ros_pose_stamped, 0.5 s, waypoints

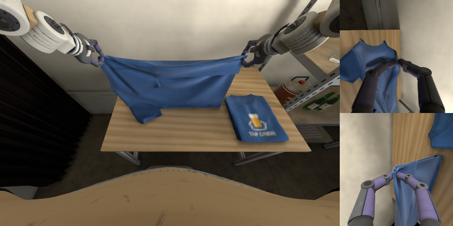R 568 -327 353, 72 -1 -69, -69 0 -72, 1, tips 0 -11 144, 0 6 143. L 568 304 356, 73 0 -69, 69 0 73, 0, tips 0 11 144, 0 -6 144. Base. Head 0 57. Camera 87 0 646, 54 0 -84, 0 -100 0
right_pose: {position: {x: 0.5677, y: -0.3273, z: 0.3535}, orientation: {x: -0.648, y: 0.651, z: -0.280, w: 0.277}}
right_gripper: {position: 0.0006}
right_thumb: {thumb_x: 0.0000, thumb_y: -0.0108, thumb_z: 0.1444}
right_index: {index_x: 0.0000, index_y: 0.0065, index_z: 0.1431}
left_pose: {position: {x: 0.5684, y: 0.3040, z: 0.3557}, orientation: {x: 0.651, y: 0.648, z: 0.280, w: 0.279}}
left_gripper: {position: 0.0000}
left_thumb: {thumb_x: 0.0000, thumb_y: 0.0106, thumb_z: 0.1445}
left_index: {index_x: 0.0000, index_y: -0.0059, index_z: 0.1440}
base: {forward: 0.0000, left: 0.0000, turn_left: 0.000}
head: {pan: 0.000, tilt: 1.000}

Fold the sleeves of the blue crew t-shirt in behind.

right_pose: {position: {x: 0.6004, y: -0.3267, z: 0.3290}, orientation: {x: -0.650, y: 0.653, z: -0.276, w: 0.274}}
right_gripper: {position: 0.0000}
right_thumb: {thumb_x: 0.0000, thumb_y: 0.0099, thumb_z: 0.1335}
right_index: {index_x: 0.0000, index_y: -0.0214, index_z: 0.1257}
left_pose: {position: {x: 0.6014, y: 0.3038, z: 0.3307}, orientation: {x: 0.652, y: 0.650, z: 0.276, w: 0.275}}
left_thumb: {thumb_x: 0.0000, thumb_y: -0.0104, thumb_z: 0.1330}
left_index: {index_x: 0.0000, index_y: 0.0224, index_z: 0.1257}
